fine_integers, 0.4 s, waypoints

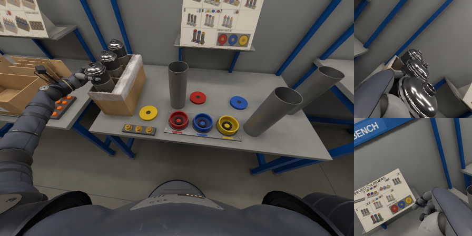R 498 -361 1311, 62 61 -50, 71 -71 0, 38, tips 15 10 125, 15 83 125, 6 44 74, -10 40 66, -22 39 60. L 672 408 975, 34 -93 -11, -94 -34 0, 96, tips 17 17 121, 23 -102 123, 3 -104 122, -12 -107 120, -28 -106 101. Base. Head 0 55. Camera 123 0 1345, 57 0 -82, 0 -100 0
49790,-36145,131148,-22491,-9310,-13024,3813,1459,1028,12472,1491,8308,12529,622,4373,7430,-1005,4032,6605,-2157,3866,5990,67242,40842,97477,15585,-10892,13916,9600,1681,1657,12149,2279,-10199,12273,350,-10357,12235,-1248,-10722,11992,-2826,-10610,10106,0,0,0,-11,9598

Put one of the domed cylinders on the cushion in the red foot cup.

49760,-36191,131147,-22488,-9308,-13028,3845,1464,1041,12466,1491,8250,12530,624,4374,7440,-1010,4044,6536,-2133,3861,5994,67230,40754,97508,15583,-10862,13914,7481,879,-3484,12314,2232,-8398,12500,290,-8697,12559,-1251,-10267,12121,-3188,-11210,9750,0,0,2,-3,9596
